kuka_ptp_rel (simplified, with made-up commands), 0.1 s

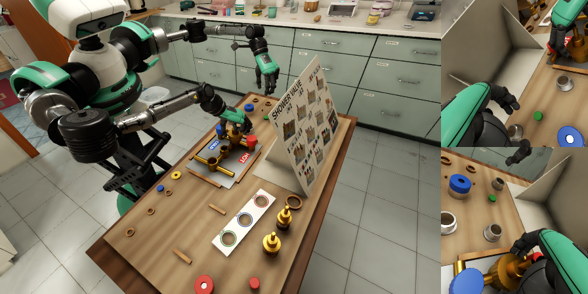R joints 104 26 -102 100 63 -53 52, 535 48 77, 0 0 -100, 84 55 0, 59, tips 15 9 125, 23 84 126, 6 84 125, -10 41 64, -21 39 58. L joints 95 62 -80 87 101 -61 -24, 596 272 144, 0 0 -100, -70 71 0, 47, tips 15 -15 124, 23 -77 125, 6 -78 125, -10 -40 66, -21 -39 59. Torso joints 203. Base. Camera 737 -545 604, -30 66 -69, 94 34 -8

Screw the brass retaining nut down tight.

R: PTP_REL {A1 -1.13, A2 0.51, A3 1.31, A4 -2.38, A5 8.26, A6 1.92, A7 -15.27}
R: GRIP(59.5)
R: SET_ring({ring_x -0.1, ring_y 0.1, ring_z 0.9})
L: PTP_REL {A1 0.03, A2 -0.07, A3 0.00, A4 -0.08, A5 -0.01, A6 -0.04, A7 0.00}
